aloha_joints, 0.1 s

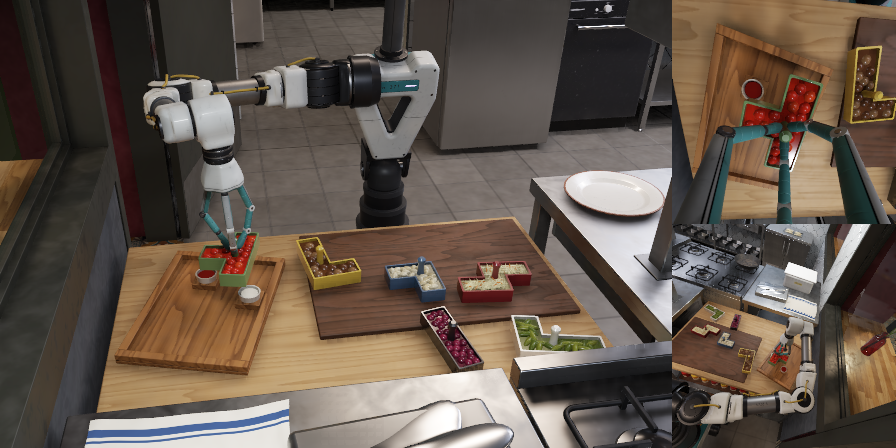R joints 111 76 -87 88 -85 102 130, 533 -450 913, 1 6 -100, 46 89 5, 8, tips 0 -9 199, 10 6 199, -8 6 199. Torso joints 214. Base. Camera 1754 -419 1683, -85 13 -51, 15 99 0
[1.930, 1.321, -1.522, 1.530, -1.487, 1.774, 2.269, 0.04, 0.000, -0.009, 0.199, 0.010, 0.006, 0.199, -0.008, 0.006, 0.199, 0.214, 0.000, 0.000, 0.000]

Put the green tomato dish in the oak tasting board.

[1.877, 1.346, -1.537, 1.472, -1.514, 1.709, 2.225, 0.12, 0.000, 0.010, 0.191, -0.018, -0.011, 0.184, 0.019, -0.008, 0.185, 0.214, 0.000, 0.000, 0.000]
